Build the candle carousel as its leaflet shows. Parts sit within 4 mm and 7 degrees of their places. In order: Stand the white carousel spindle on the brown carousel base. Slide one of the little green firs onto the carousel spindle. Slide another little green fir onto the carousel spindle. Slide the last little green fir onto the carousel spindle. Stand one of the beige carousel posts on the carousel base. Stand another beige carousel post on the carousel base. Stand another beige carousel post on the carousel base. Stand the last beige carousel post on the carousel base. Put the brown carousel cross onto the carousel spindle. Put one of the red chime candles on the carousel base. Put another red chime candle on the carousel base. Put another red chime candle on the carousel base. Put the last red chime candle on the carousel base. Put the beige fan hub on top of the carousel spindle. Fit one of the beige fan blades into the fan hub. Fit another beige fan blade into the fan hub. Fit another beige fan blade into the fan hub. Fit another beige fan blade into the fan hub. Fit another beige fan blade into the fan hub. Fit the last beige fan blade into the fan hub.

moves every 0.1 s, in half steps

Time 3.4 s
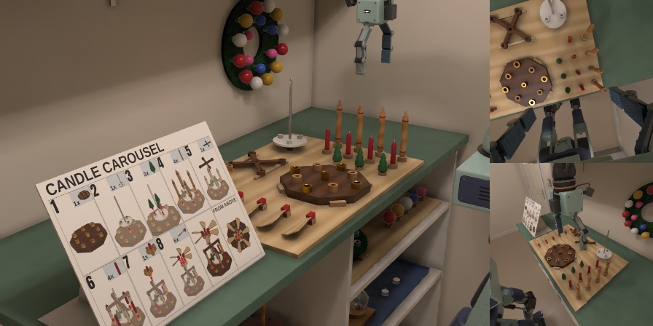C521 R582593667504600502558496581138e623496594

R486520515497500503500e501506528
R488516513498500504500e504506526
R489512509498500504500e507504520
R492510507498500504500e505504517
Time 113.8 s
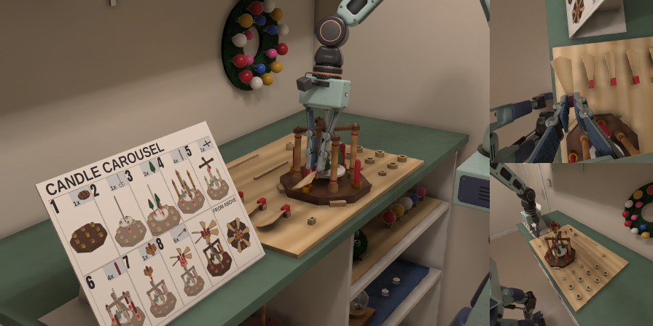C521 R538624587489597479408498540011e611500597

R528400571497452500500
R529402576497448500500
R530404577496448498500
R530404577496448498500
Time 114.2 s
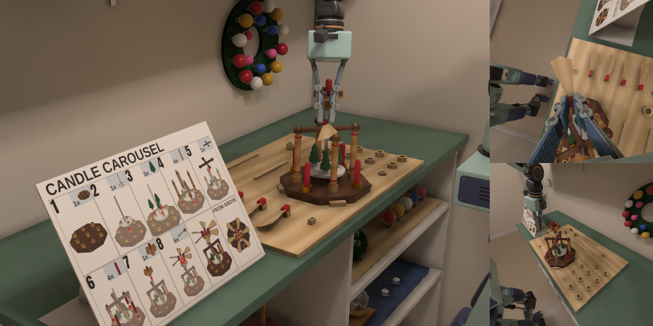C521 R545602604498597474400498503011e622497597

R529406576496448498500
R529410578496450498500
R527420577497454497500
R520450565499466498500
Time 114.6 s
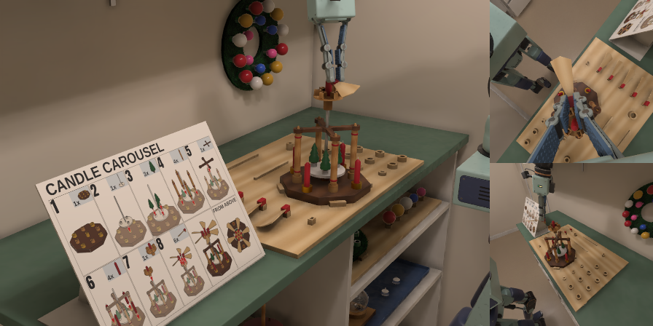C521 R551583620508596473405499469011e623498600

R512478548499476498500
R505506527499484498500
R501524513
R500520503
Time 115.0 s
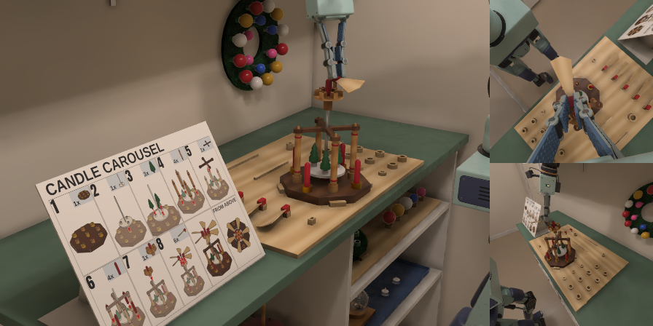C521 R552585625511596474408499460011e622500605

hold
hold
R500500500500498500500
hold
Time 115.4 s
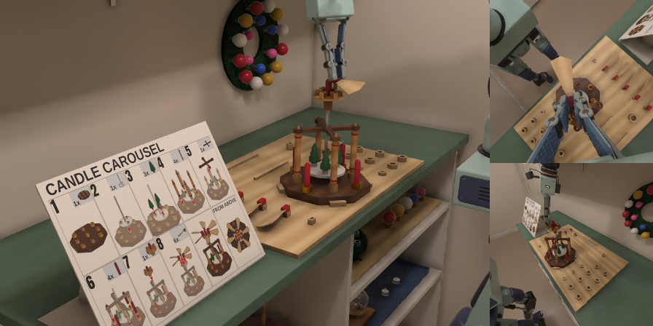C521 R552585625511596474409499459011e622500605

R500500500500500500500
hold
R500504500
R498510501498500501500
R498514501
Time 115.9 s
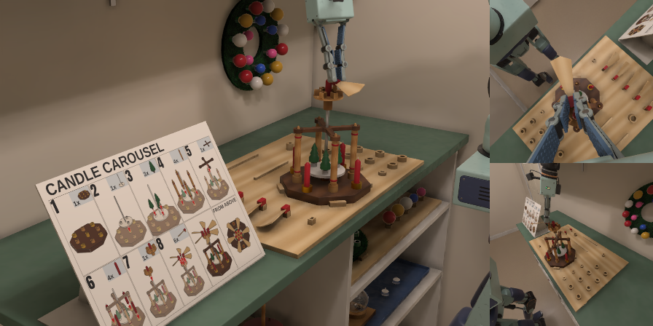C521 R552587625511596473409499459011e621500605

R500516500
R499518498
R499520498501500502500
R503514497505500503500
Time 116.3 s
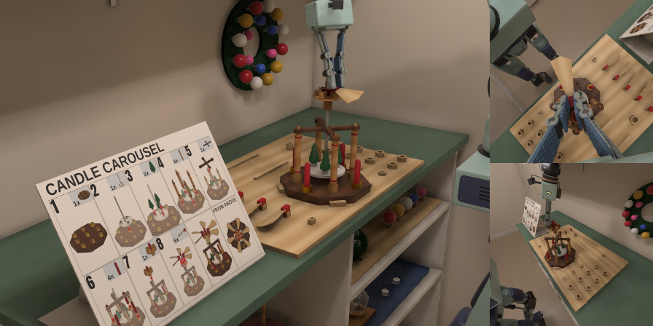C521 R552591625510596474409498459011e621501606

R503504495511500506500
R505500490514500507500
R505502493512500505500
R503502497508500503500
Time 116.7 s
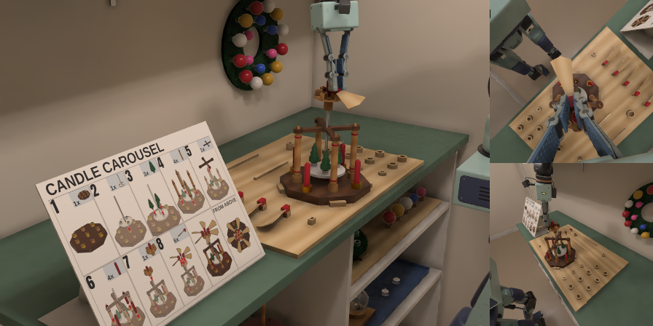C521 R553591623506598483409498459011e624497600

hold
hold
hold
R499500498500500500510
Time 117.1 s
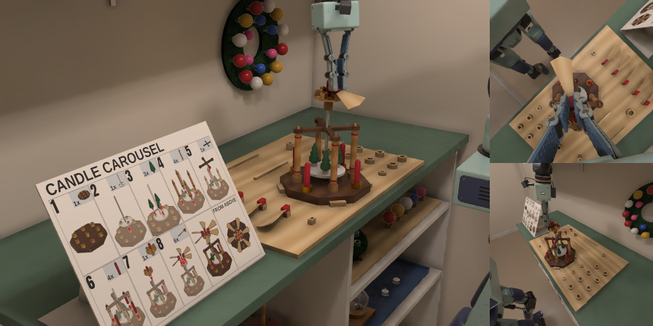C521 R553591624505598483409498459011e625497599

R499500498500500500503
R500488500500500500516
R500468500
R495460497500502500500
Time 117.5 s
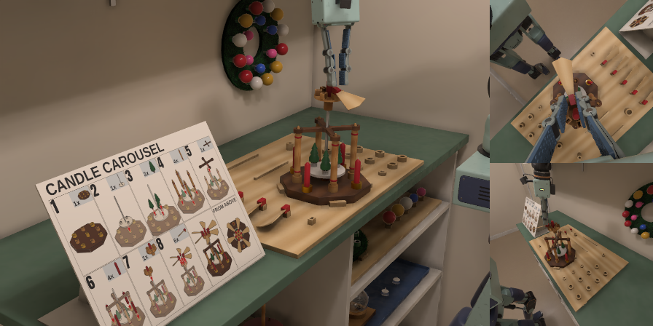C521 R553587623505599484409498459025e626497598

R483466493499508498500
R465488488499514498500
R443516481498520501500
R425540478498526501500
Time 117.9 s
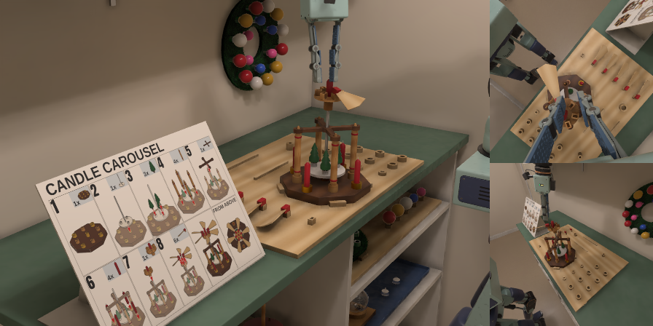C521 R545585621503598482405498469027e622498600

R416562480498532501500
R412578487498538501500
R413586491497540503500
R415584497498540504500
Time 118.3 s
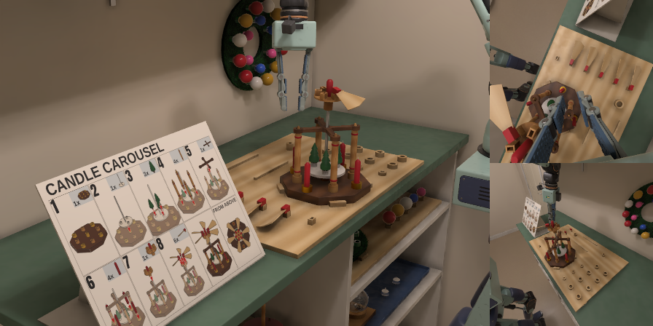C521 R524604617498598480400497499027e608506609

R415580506500540503500
R409576511500540503500
R403570516498538504500
R401564520500538506500
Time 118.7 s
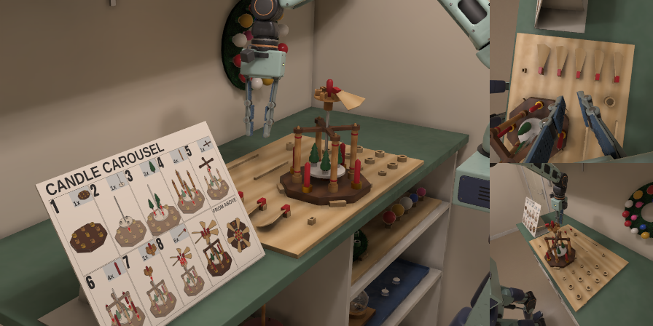C521 R504619620491598480404497528027e592518614

R398564520501536504500
R397564521500534503500
R397562521500532503500
R402560522501528504500
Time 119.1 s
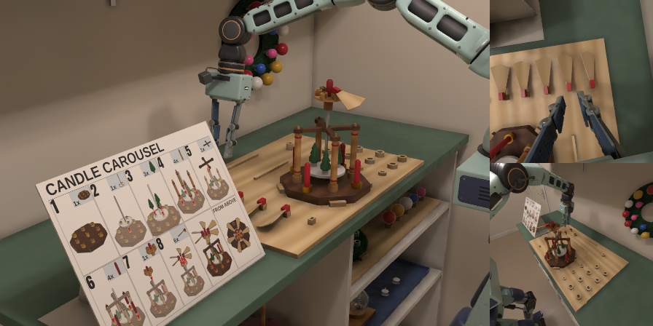C521 R481633624486597483414496551027e575537615

R412554518501520504500
R432540517501514504500
R455526513503510503500
R477512507
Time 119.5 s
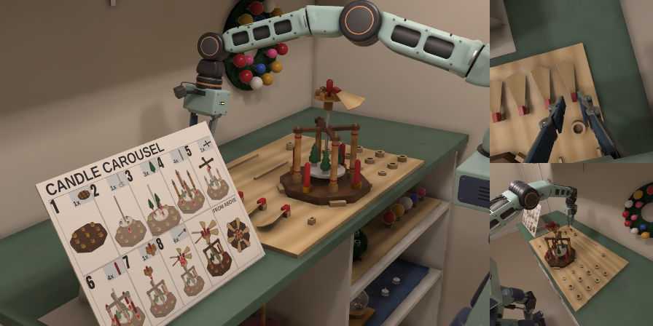C521 R469641626483597485419495559027e564557612

hold
hold
hold
hold
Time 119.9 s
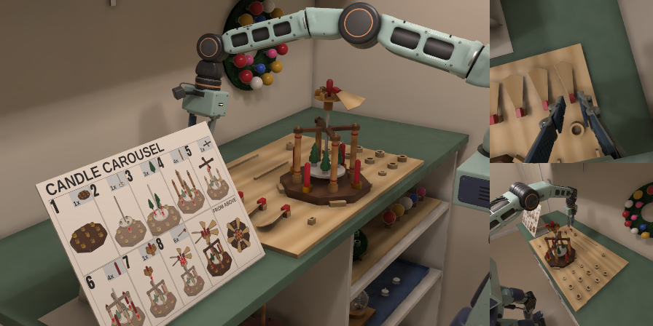C521 R468641627483597485419494559027e563558612

R500520503
R501540502
R501546502
R500536500498500501472
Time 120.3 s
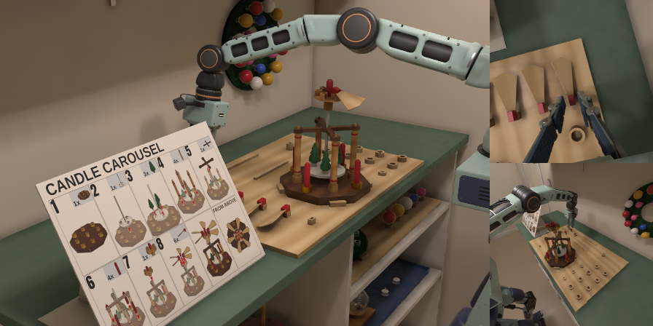C521 R468649627482597485419494559027e563561613

R500520500
R500508500500500500500
hold
hold
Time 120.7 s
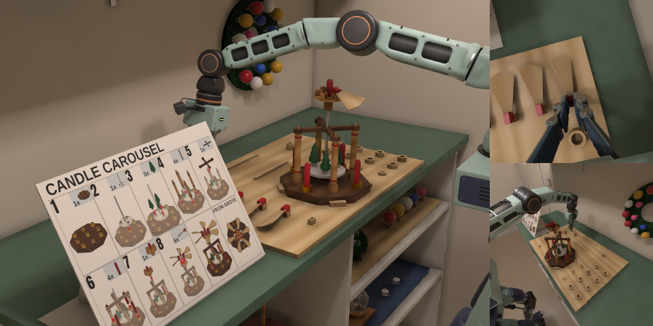C521 R468651627482597485419494559011e563562613

hold
R500496500
R499478498
R500458497500502500500
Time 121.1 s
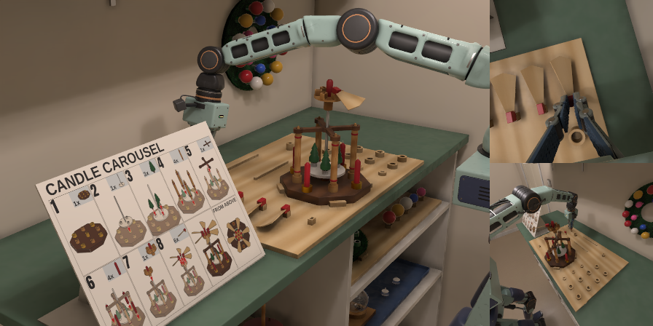C521 R468648627482597485419494559011e563561613

R506444498500508500500
R517436501498518501500
R541426507497534500500
R569422512496548501500
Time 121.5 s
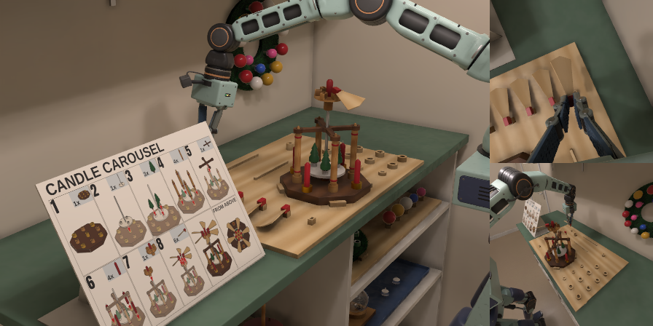C521 R474633627478597488433494574011e569545613

R587422514496558501500
R594424516494564500500
R594426516494570500500
R594426516496574501500
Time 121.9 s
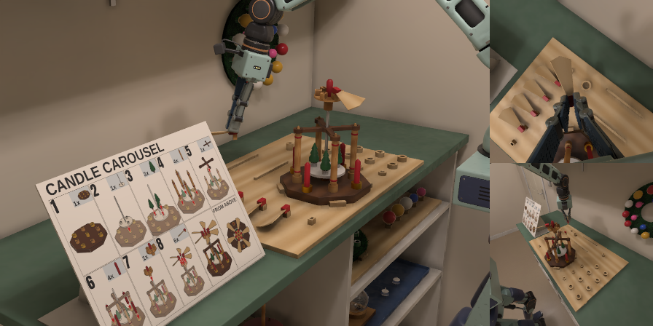C521 R495616631471596497477496597011e588518607

R597426516497578500500
R594430516497576500500
R595428518498578501500
R595428518500578503500
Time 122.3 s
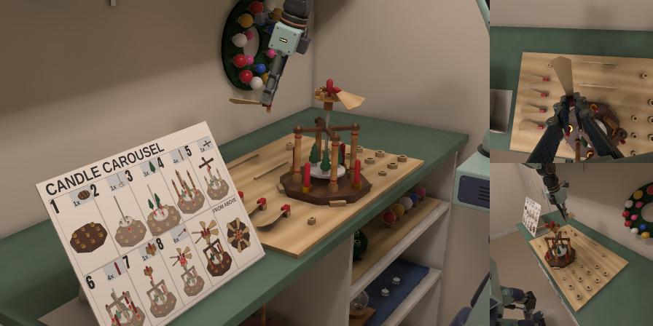C521 R515600635470595513535498593011e607501593

R595428518500576503500
R594430519498574501500
R593436512500568500500
R593444503502560499500
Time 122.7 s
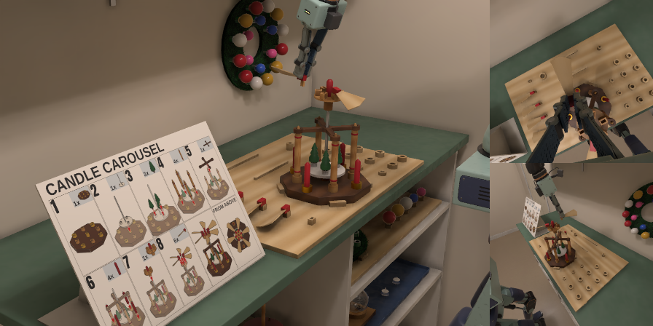C521 R537585638478594527579501562011e625494583

R575466495502546499500
R556490494502536499500
R530512495500522497500
R509522498500510497500
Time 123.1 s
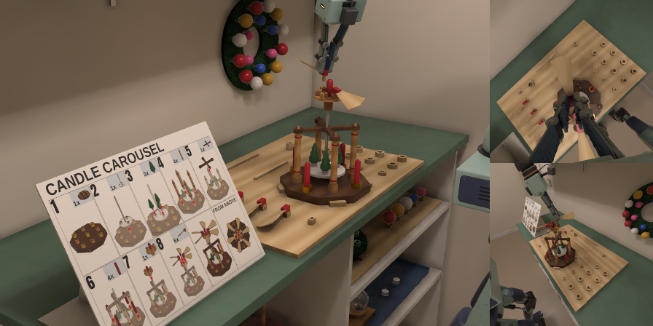C521 R547583637484594531591501542011e634493579

R500518500500504500500
R500506500500502500500
hold
R500500500
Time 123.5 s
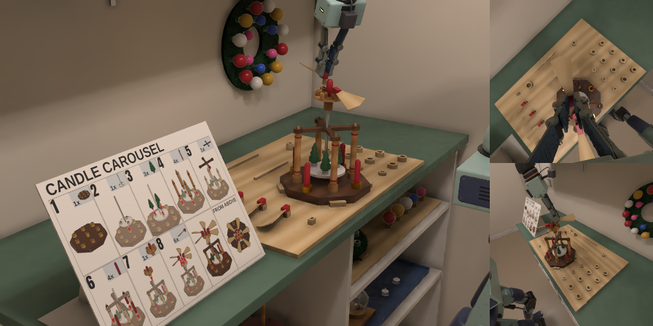C521 R547585637485594532591501541011e633493579

hold
hold
R499504498502502499500
R496508498503502497500
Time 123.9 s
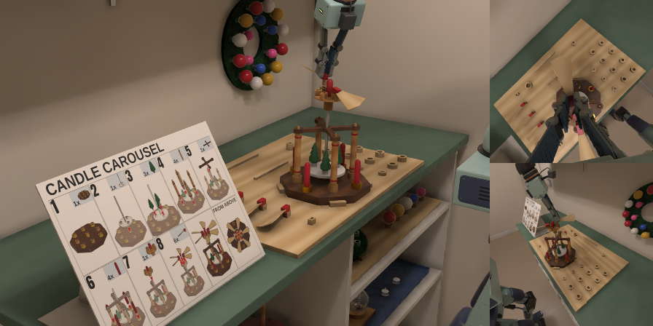C521 R547586637486594532592500540011e633493579

R496514498503502497500
R498516501
R500518500
R501518502
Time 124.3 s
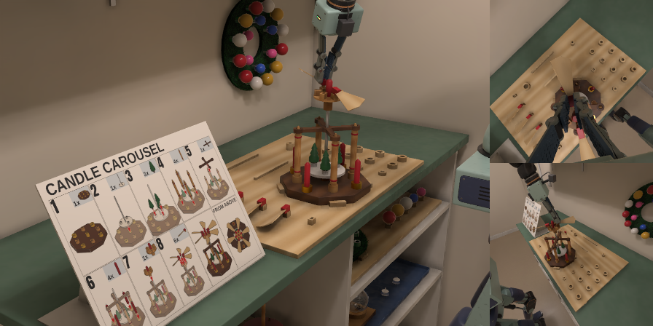C521 R546589637487593533592499539011e631493580

R498512504495500497500
R498506507488500495500
R497504508485500495500
R498502507488498495500
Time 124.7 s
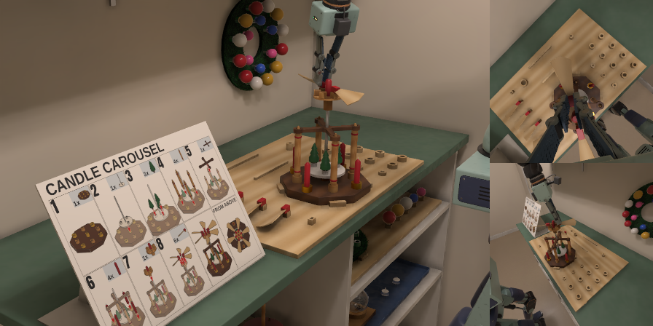C521 R546591638490596525592499540011e627494582

R498500504493500498500
R498500501497500500500
R500500500
hold
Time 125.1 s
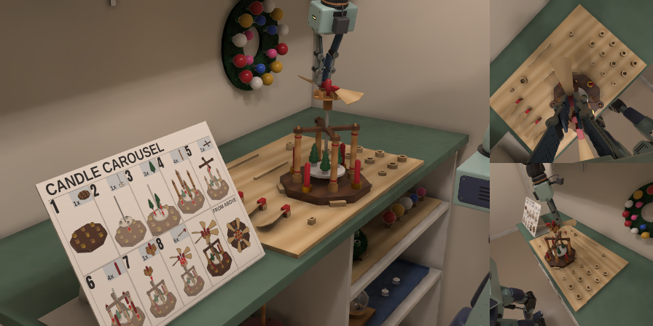C521 R546591639491597523592499540011e625494583

R500500500500500500510
R500500500500500500503
R500496500500500500517
R500478500
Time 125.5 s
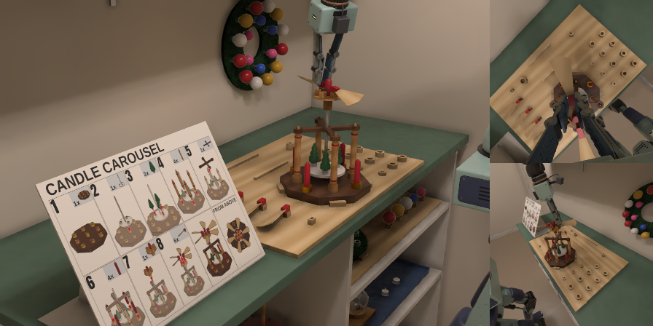C521 R546590639491597523592499540017e625494583

R499460498500502500500
R491460492499508498500
R478472484495514497500
R457500469489522496500
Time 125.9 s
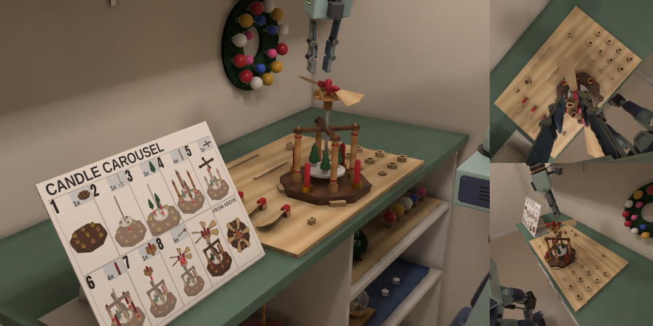C521 R542582636494598521595499533028e625494583

R439530455486530496500
R433558442482540497500
R435578435477548498500
R443590438477550501500
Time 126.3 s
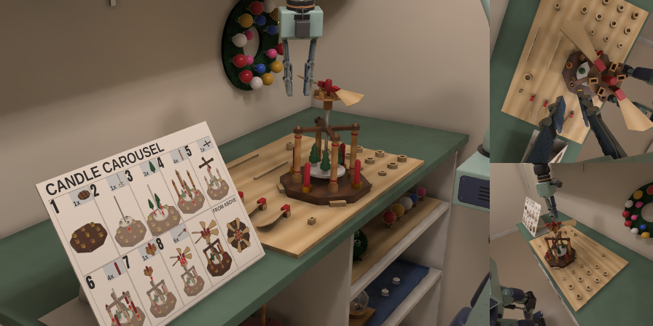C521 R530594625500600509600500506028e608500586

R450598440479550503500
R454602442478548506500
R454604442477548507500
R456602443479546510500
